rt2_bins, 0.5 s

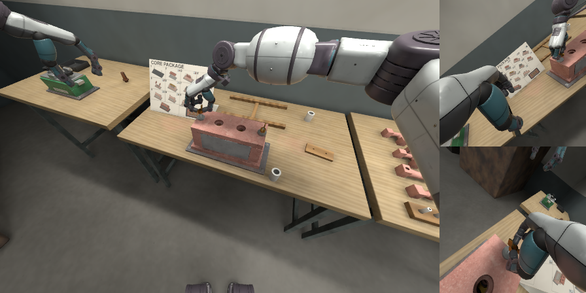R 747 88 199, 0 0 -100, 8 100 0, 6, tips 24 38 133, 27 74 135, 9 56 79. L 707 462 381, -1 -1 -100, -87 49 0, 69, tips 21 -13 153, 29 -103 155, 6 -103 155. Base. Head 0 51. Camera 209 0 615, 63 0 -78, 0 -100 0

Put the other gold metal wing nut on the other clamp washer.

0 130 129 124 136 126 128 255 128 128 128 128 128 128 128 128 128 128 128 128 128 128 128 107 128 128 128 128 128 128 128 128 128 128 128 128 128 128
